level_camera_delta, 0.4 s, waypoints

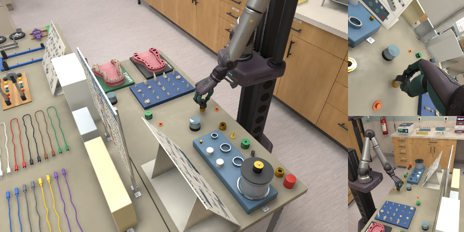R 104 851 1028, -8 98 18, -91 0 -41, 13, tips 15 33 124, 23 60 125, 6 60 125, -10 41 58, -21 40 53. Base. Camera 923, -3 67 74, 100 5 0

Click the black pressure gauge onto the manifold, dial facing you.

R500492500500500500488t502521493i498490496m500490496r499502498l500501499 B500500500
